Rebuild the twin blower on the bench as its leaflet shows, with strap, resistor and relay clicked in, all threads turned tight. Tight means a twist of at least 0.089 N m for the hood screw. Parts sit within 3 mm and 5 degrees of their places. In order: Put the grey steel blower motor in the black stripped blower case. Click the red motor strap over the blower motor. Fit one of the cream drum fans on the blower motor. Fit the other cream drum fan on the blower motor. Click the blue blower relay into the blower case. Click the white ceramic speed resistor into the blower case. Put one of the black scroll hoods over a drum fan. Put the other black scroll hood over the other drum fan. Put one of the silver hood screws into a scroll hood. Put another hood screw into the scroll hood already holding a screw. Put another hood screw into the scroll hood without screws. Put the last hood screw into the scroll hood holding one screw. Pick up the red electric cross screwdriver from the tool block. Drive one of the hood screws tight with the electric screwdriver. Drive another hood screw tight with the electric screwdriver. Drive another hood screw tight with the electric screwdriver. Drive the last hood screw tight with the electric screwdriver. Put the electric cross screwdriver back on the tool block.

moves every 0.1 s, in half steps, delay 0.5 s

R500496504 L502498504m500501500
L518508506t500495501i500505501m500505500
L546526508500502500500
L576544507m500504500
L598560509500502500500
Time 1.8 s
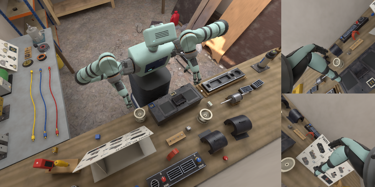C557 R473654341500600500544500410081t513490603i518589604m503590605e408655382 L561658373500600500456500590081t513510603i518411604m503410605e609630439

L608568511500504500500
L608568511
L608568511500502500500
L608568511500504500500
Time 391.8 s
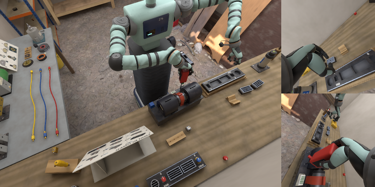C557 R560678396501600498600499505036t512513604i518561605m503563605e464628381 L646687421500600500445500583009t514476591i515445591m505463562e645618510

R496504500
hold
R496504500
hold
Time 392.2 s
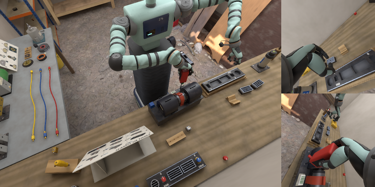C557 R560678396501600498600499505036t514513604i518562605m503563605e464629381 L646687421500600500445500583009t514476591i515445591m505463562e645618510

hold
R498504500t501528492i499483495
hold
R496506500
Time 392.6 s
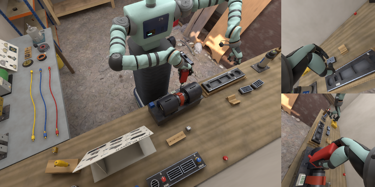C557 R560678396501600498600499505036t514513604i518562605m503562605e464629381 L646687421500600500445500583009t514476591i515445591m505463562e645618510

hold
Rt508529493m500489497
hold
Rt515529493i499486496
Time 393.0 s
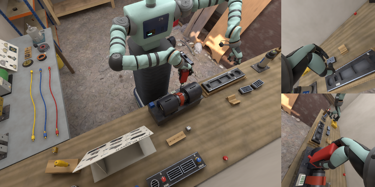C557 R560678396501600498600499505037t511513604i517561605m504563605e464629381 L646687421500600500445500583009t514476591i515445591m505463562e645618510

hold
R498506498t520529493m498487497
Rt521530493
Rt522530493
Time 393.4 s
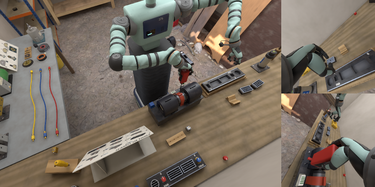C557 R560678396502600498600498506036t502513603i518559604m505564605e464629381 L646687421500600500445500583009t514476591i515445591m505463562e645618510

R496506498t523530492i498487497
hold
hold
hold
hold
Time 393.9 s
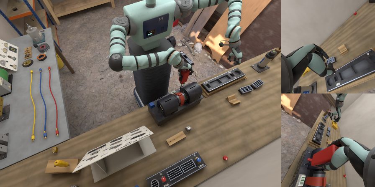C557 R560678396502600499600498507036t501513603i518559604m505564605e464629381 L646687421500600500445500583009t514476591i515445591m505463562e645618510

hold
hold
R496500498500490502500
R494496498500474502500
R496494498500470500500t522531491m498487496
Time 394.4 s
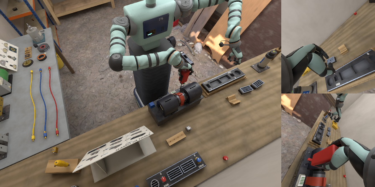C557 R560678396502600499600498508036t503513603i517559605m505564605e464629381 L646687421500600500445500583009t514476591i515445591m505463562e645618510

R496492500498470500500
R494492502498468500500t517531491i499485496m499489497
R494492504500468500500
R496492502500468500500
R496492502500468500500
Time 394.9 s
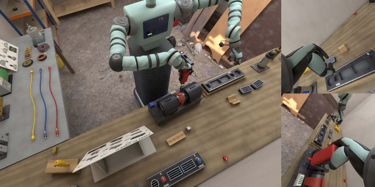C557 R560678396501600499597499522037t508513604i517560605m504564605e465631381 L646687421500600500445499583009t514476591i515445591m505463562e645618510

R496492502500472500500t507529491i501483495m500492497
R496492502500476500500
R496492502500486500500t501527492i501482495m501493498
R496492502t498527493m501494498
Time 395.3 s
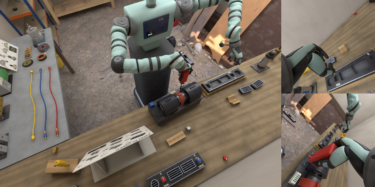C557 R560678395502600499590499544036t516513605i516561605m502562605e466633381 L646687421500600500445499583009t514476591i515445591m505463562e645618511

Rt495526493
hold
Rt494526493
hold
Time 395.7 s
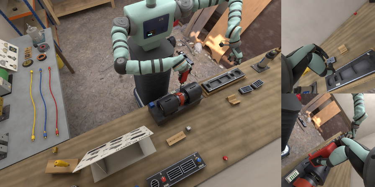C557 R560678395502600500577499564034t525514604i516562605m502560604e470636382 L646687421500600500445499583009t514476591i515445591m505463562e645618511

Rt493527493m501493498
hold
Rt494527492
R496496500
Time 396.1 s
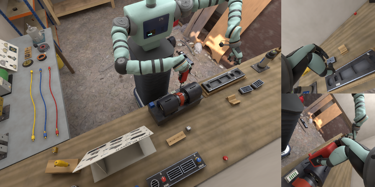C557 R560677395502600499576499565034t523515604i516562605m502560604e470636382 L646687421500600500445500583009t514476591i515445591m505463562e645618511

hold
R496496502
Rt498527492i501482495m501490497
hold
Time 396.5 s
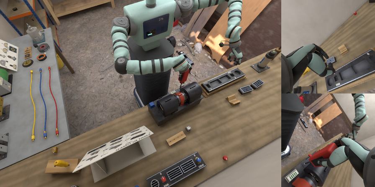C557 R560677395502600500576499565036t518514605i516562605m502562605e470636382 L646687421500600500445499583009t514476591i515445591m505463562e645618510

R498488502500502500500
R502472504500506500500
R510466508500514500500
R518472514500526500500
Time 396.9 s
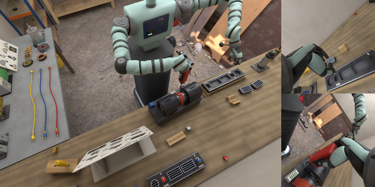C557 R560677395502600500576499565036t515514605i516562605m503563605e470636382 L646687421500600500445500583009t514476591i515445591m505463562e645618511

R524480516500534500500
R526482516500534498500
R524484516500534498500
R524484516500536500500
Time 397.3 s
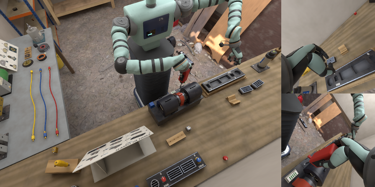C557 R560675395502600500577499564037t512513605i517562605m503563605e470634382 L646687421500600500445499583009t514476591i515445591m505463562e645618510

R524484518500536500500
R524484518500534498500
R522486516500530498500
R516492512498524500500
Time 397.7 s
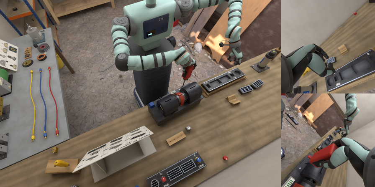C557 R566671398502600499590499545037t512513605i517562605m503563605e472629382 L646687421500600500445500583009t514476591i515445591m505463562e645618511

R510502508498516500500e518484506
R504510506500510500500
R498514504
R496514502
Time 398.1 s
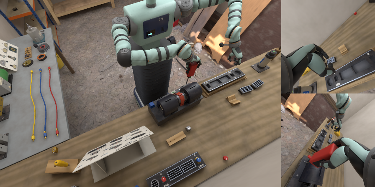C557 R573669402502600499599499516037t511513605i517562605m503563605e478621383 L646687421500600500445499583009t514476591i515445591m505463562e645618510

R496510502t503528493
hold
hold
hold
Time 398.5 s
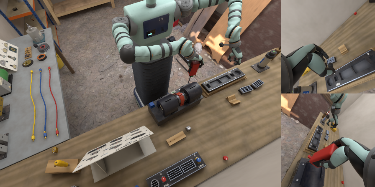C557 R575670403501600498600499505037t511513605i517562605m503563605e480619384 L646687421500600500445499583009t514476591i515445591m505463562e645618510

hold
hold
hold
hold
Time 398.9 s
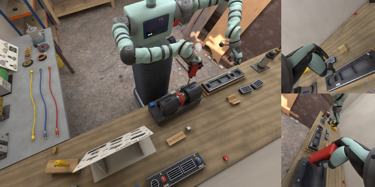C557 R575673403501600498600499505037t512513605i517562605m503563605e480621384 L646687421500600500445500583009t514476591i515445591m505463562e645618510

R498502502498500498500
R500510502496500498500
R498512502
R496508502
R496506502
R496510500
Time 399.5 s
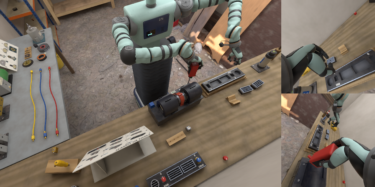C557 R575673403501600498600499505037t512513605i517562605m503563605e480621384 L646687421500600500445499583009t514476591i515445591m505463562e645618510

R498510500
hold
hold
hold
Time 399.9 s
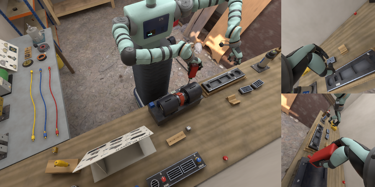C557 R576676403502600497600498505037t512513605i517562605m503563605e481623384 L646687421500600500445500583009t514476591i515445591m505463562e645618510

hold
hold
hold
hold
